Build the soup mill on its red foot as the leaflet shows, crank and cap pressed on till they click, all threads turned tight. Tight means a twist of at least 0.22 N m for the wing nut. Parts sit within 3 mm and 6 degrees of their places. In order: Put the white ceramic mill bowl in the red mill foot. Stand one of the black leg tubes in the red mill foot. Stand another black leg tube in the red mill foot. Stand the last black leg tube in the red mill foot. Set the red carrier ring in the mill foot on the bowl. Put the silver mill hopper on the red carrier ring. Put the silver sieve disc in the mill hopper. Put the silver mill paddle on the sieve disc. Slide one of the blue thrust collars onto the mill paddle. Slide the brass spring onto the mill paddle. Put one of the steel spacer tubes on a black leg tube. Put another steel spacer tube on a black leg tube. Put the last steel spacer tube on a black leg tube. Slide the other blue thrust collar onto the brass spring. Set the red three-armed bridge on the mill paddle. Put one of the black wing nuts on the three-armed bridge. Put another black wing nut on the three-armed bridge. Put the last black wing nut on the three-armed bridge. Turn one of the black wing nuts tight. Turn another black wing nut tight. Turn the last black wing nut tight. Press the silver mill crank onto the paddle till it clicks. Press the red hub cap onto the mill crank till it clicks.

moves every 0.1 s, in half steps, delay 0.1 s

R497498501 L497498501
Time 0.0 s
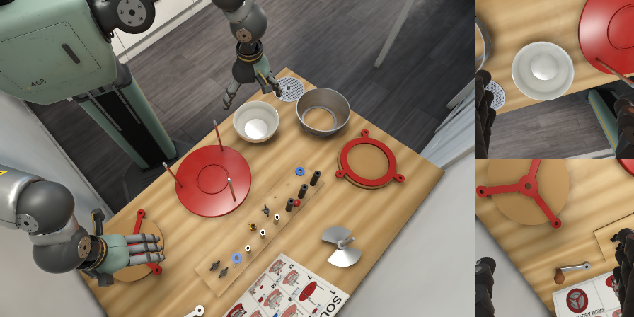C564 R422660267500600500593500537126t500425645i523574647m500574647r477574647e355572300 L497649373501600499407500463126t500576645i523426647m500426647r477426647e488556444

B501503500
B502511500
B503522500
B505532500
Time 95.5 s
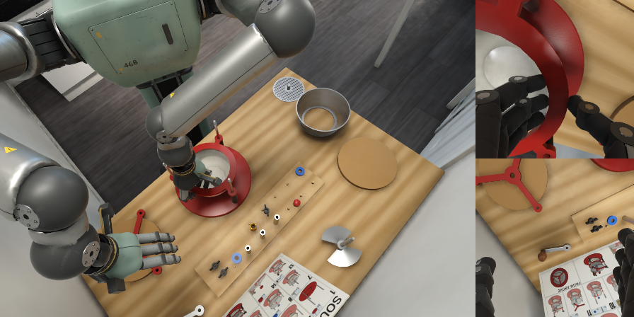C564 R437642264500600500593500537126t500425645i523574647m500574647r477574647e377557309 L453684318498600496456496410018t500522645i523482645m500486646r477482646e511574350

Li500490500m500488500
Lt500504500i500494501r500495501
Lt500501500
hold
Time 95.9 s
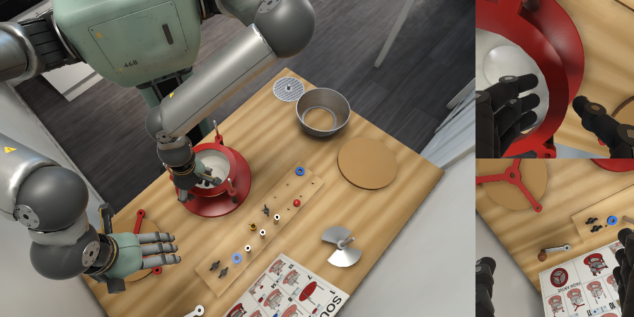C564 R437642264500600500593500537126t500425645i523574647m500574647r477574647e377557309 L453684318498600496456496410037t500529645i523473646m500475646r477473647e511574350

L501488503m500499501
L501466503
L499448502
L499440502
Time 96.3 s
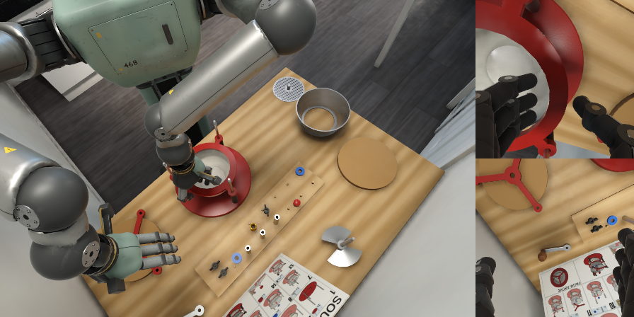C564 R437642264500600501593500537126t500425645i523574647m500574647r477574647e376557309 L453681318498600496456496410038t500529645i523473646m500473647r477473647e512572351

L499430502
L499420502
L499414502
L499410502e499448531
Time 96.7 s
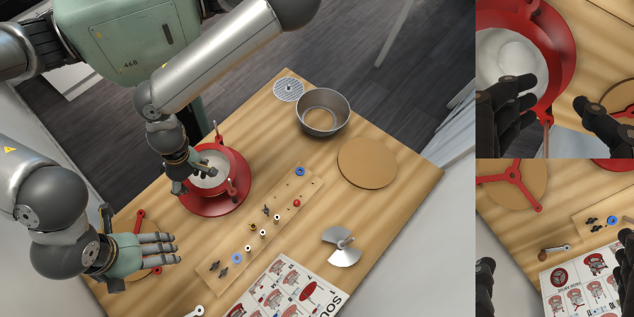C564 R437642264500600500593500537126t500425645i523574647m500574647r477574647e376557309 L453666318498600496456495410038t500529645i523473646m500473647r477473647e513564356

L499418504
L499434502
L499460502
L501482503
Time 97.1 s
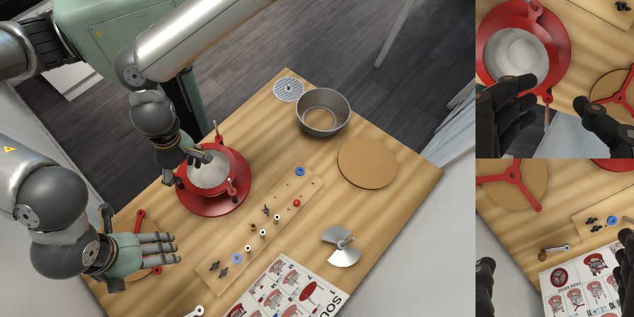C564 R437642264500600500593500537126t500425645i523574647m500574647r477574647e376556309 L453649318498600496456495410038t500529645i523473646m500473647r477473647e513554362

hold
hold
hold
B498501500
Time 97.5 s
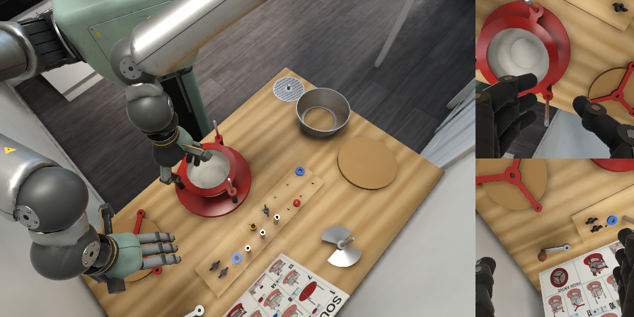C564 R437642264500600501593500537126t500425645i523574647m500574647r477574647e377556309 L453646318498600496456496410038t500529645i523473646m500473647r477473647e513553363

B489506500
B477513500
B465519500
B456524500
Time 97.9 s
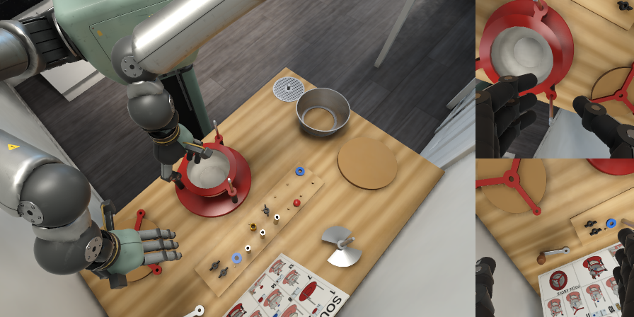C564 R437643267500600501593499537126t500425645i523574647m500574647r477574647e377556314 L453647322498600497456496410038t500529645i523473646m500473647r477473647e514553368

B449528499
B447529499
B448528500
B453525500
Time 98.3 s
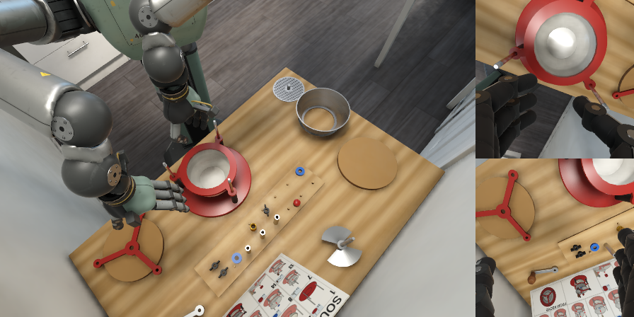C564 R440642294500600500593500537126t500425645i523574647m500574647r477574647e379556338 L456646348498600496456495410038t500529645i523473646m500473647r477473647e517553392

B460522500
B469517500
B481511500
hold
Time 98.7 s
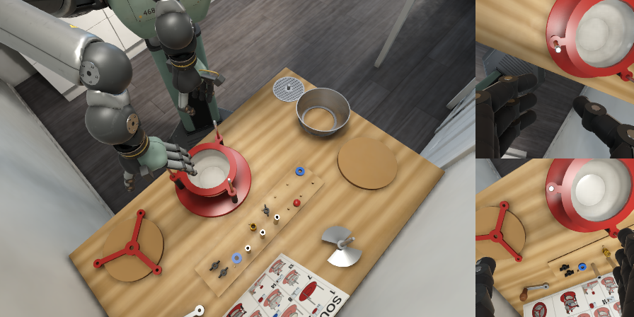C564 R443642314500600500593500537126t500425645i523574647m500574647r477574647e383557359 L459646368498600496456495410038t500529645i523473646m500473647r477473647e519553412

hold
hold
hold
hold
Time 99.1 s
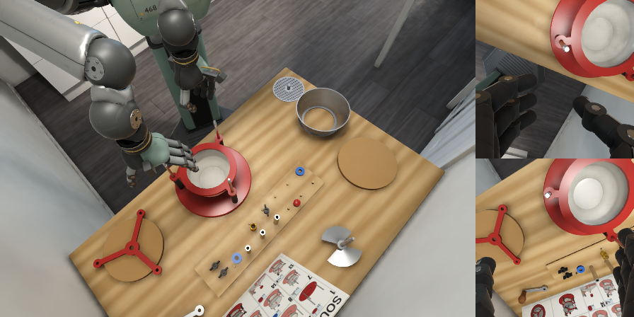C564 R443643314500600501593500537126t500425645i523574647m500574647r477574647e383557360 L459647368498600496456496410038t500529645i523473646m500473647r477473647e519553414

L500494513
hold
hold
hold
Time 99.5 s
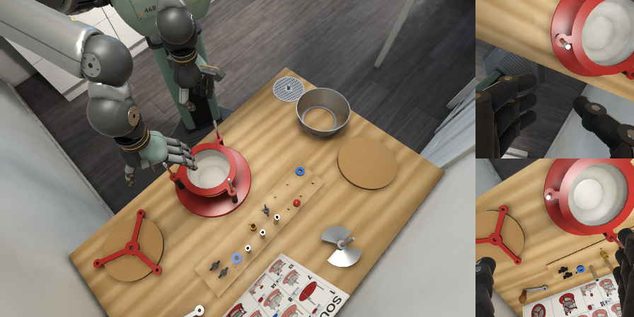C564 R443642316500600500593500537126t500425645i523574647m500574647r477574647e382556361 L459646370498600496456495410038t500529645i523473646m500473647r477473647e519553414

hold
L518504508503488499500t500498500i500502500m500502500r500502500
L541510515505476497500t500497499m500503499r500503499
L565516519509464497500t500489497i500505499m500507498r500507498
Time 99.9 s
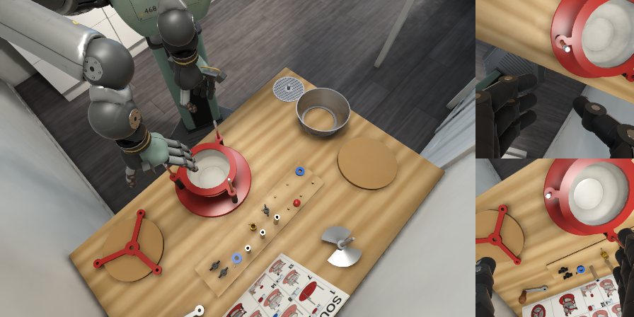C564 R443643315500600501593500537126t500425645i523574647m500574647r477574647e383556361 L460647370499600497459497409037t500529645i523473646m500473647r477473647e520553414

L582522520514456496500t500499500i500501500m500501500r500501500
L590526522516450497500
L597528524518446497500m500497501e551516525
L597528524517444499500e550508533
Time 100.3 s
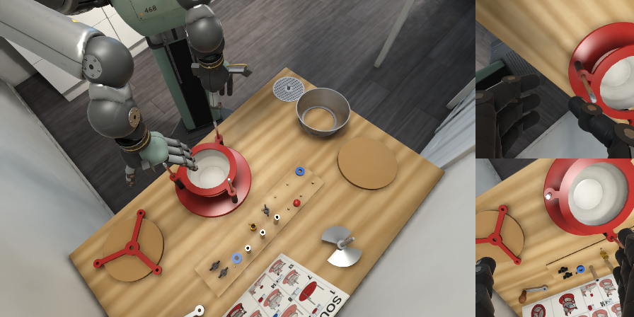C564 R443642315500600500593500537126t500425645i523574647m500574647r477574647e383556361 L477652374500600506490506401030t500525644i523476646m500477646r477477646e530558417

L595526524516446501500m500499500r500499500e555518532
L595526526516446503500e561530532
L597528524515446505500e562538536
L597528524515446507500e561540540
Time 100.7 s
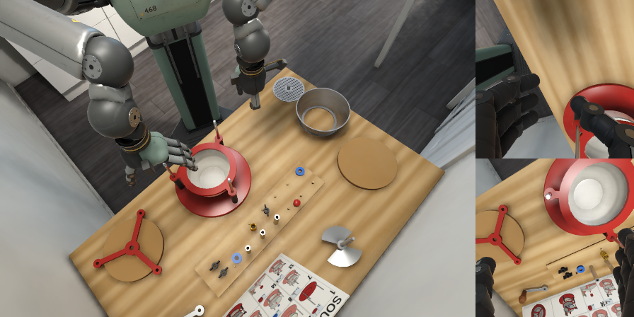C564 R443642315500600500593500537126t500425645i523574647m500574647r477574647e383556361 L501659380492598519535521409034t500526645i523475646m500475647r477475647e547564427

L597528524514446509500e558540543
L597528524513446511500
L595528526513446511500
L597528526511444512500
